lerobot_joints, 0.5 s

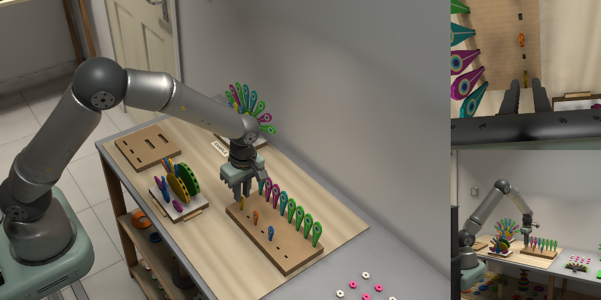R joints 37 32 19 100 -13 50 -101, 525 -199 92, 0 0 -100, -100 1 0, 19. Torso joints 463. Camera 12 -855 971, 43 62 -65, 82 -58 0
{"j1.pos": 36.9, "j2.pos": 32.0, "j3.pos": 19.5, "j4.pos": 99.9, "j5.pos": -13.4, "j6.pos": 50.5, "j7.pos": -101.1, "grip.pos": 17, "t1.pos": 462.8}

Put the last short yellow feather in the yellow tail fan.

{"j1.pos": 36.5, "j2.pos": 33.5, "j3.pos": 19.0, "j4.pos": 100.6, "j5.pos": -14.1, "j6.pos": 48.3, "j7.pos": -100.6, "grip.pos": 17, "t1.pos": 462.8}
